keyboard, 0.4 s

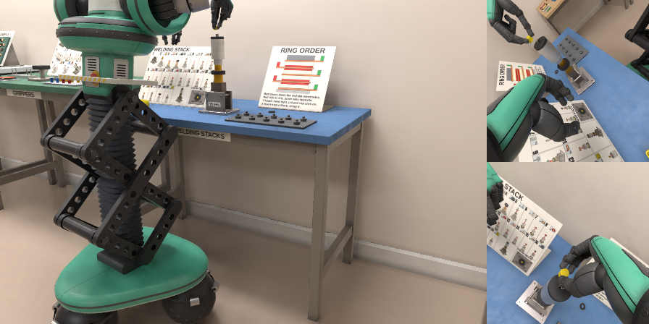R -112 -54 1685, -20 98 7, 30 -1 96, 9, tips 15 34 124, 24 59 125, 6 58 125, -10 43 56, -22 42 51. L -322 9 1818, 0 100 0, -79 0 61, 36, tips 15 -21 124, 24 -73 126, 6 -72 125, -10 -40 66, -21 -39 60. Base. Camera 1049, 0 30 95, 100 1 0

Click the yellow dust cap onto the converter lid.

R> d6 f4 s11 x9 L> x1
